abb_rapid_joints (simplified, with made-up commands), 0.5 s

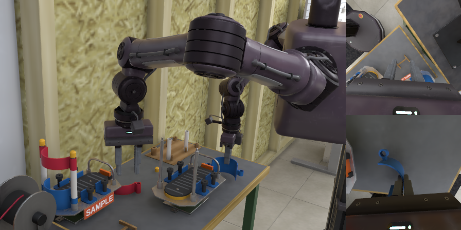R joints 79 75 -122 119 -51 -22 -49, 305 -299 61, 0 0 -100, -6 -100 0, 3. L joints 126 54 -130 109 -74 15 -99, 465 298 278, 0 -1 -100, 87 50 0, 32. Torso joints 779. Base. Camera 114 1161 760, 26 -90 -34, -96 -29 5
T_ROB_R: MoveAbsJ [79.0,74.5,-122.1,119.5,-51.5,-22.2,-49.0], v10, fine, tool0;
T_ROB_R: g_MoveTo 3.0;
T_ROB_L: MoveAbsJ [126.0,53.8,-130.4,109.3,-73.7,15.3,-99.4], v10, fine, tool0;
T_ROB_L: g_MoveTo 31.8;
Set_torso [778.7];
Set_base [0.0,0.0,0.0];

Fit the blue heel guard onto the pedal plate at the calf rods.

T_ROB_R: MoveAbsJ [82.1,77.7,-119.7,123.5,-57.5,-21.0,-46.9], v60, fine, tool0;
T_ROB_R: g_MoveTo 0.1;
Set_base [0.1,0.0,0.0];
